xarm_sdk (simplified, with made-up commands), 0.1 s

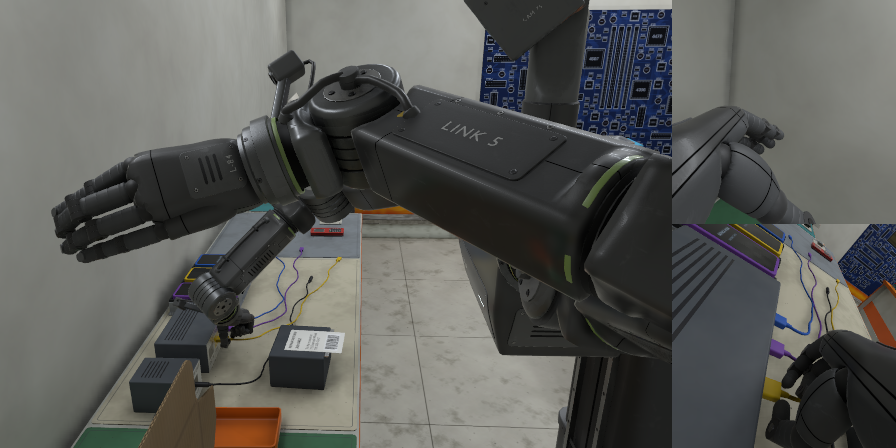R 562 -339 32, 11 -6 -99, -29 -96 3, 5, tips 12 27 90, 15 53 92, 6 37 62, -8 34 54, -18 34 48. L 465 275 541, 70 -44 -57, -63 -75 -19, 81, tips 13 10 103, 18 -89 104, 3 -89 105, -11 -90 102, -24 -88 86. Base. Camera 281 680 681, 5 -94 -34, -100 -5 -1
right.set_servo_cartesian([562.0, -338.6, 31.8, 178.3, -7.0, -16.9])
right.set_gripper_position(50)
right.move_thumb(12.4, 27.4, 89.6)
right.move_index(15.0, 52.8, 91.6)
right.move_middle(5.5, 36.6, 62.0)
right.move_ring(-8.2, 34.3, 54.1)
right.move_little(-18.0, 33.6, 48.1)
left.set_servo_cartesian([465.4, 274.6, 540.7, -161.2, -53.2, -55.5])
left.set_gripper_position(850)
left.move_thumb(12.7, 10.3, 103.3)
left.move_index(17.7, -89.0, 104.3)
left.move_middle(3.3, -89.5, 105.3)
left.move_ring(-10.6, -90.1, 102.1)
left.move_little(-23.7, -87.9, 85.7)
base.move(0.0, 0.0, 0.0)

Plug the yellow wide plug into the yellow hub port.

right.set_servo_cartesian([559.4, -337.0, 39.1, 178.2, -6.9, -15.4])
right.set_gripper_position(112)
right.move_thumb(16.5, 21.8, 90.9)
right.move_index(15.0, 53.8, 91.6)
right.move_middle(5.5, 36.6, 62.2)
right.move_ring(-8.2, 34.3, 55.1)
right.move_little(-17.9, 33.7, 48.5)
left.set_servo_cartesian([465.0, 274.7, 540.8, -161.2, -53.3, -55.5])
base.move(-0.2, 0.0, 0.0)
